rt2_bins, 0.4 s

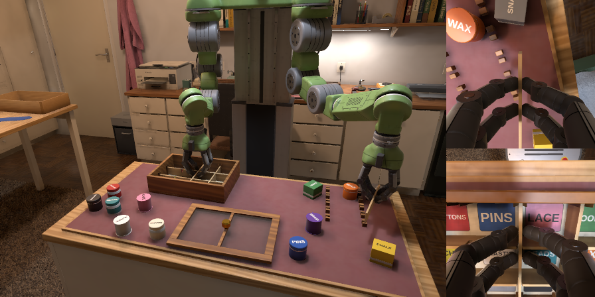R 372 -137 866, -1 0 -100, -2 100 0, 5, tips 18 -10 146, 18 11 146, -18 9 146, -18 -11 146. L 461 420 912, 0 0 -100, 33 94 0, 0, tips 18 6 146, 18 -8 146, -18 -7 146, -18 7 146. Base. Camera 1259 251 1374, -87 -29 -40, -30 95 -3

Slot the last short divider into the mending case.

0 130 124 150 128 128 128 231 128 126 128 128 129 128 128 130 128 128 127 128 117 47 140 128 128 139 255 128 128 128 128 128 128 128 128 128 128 128 128 128 128 128
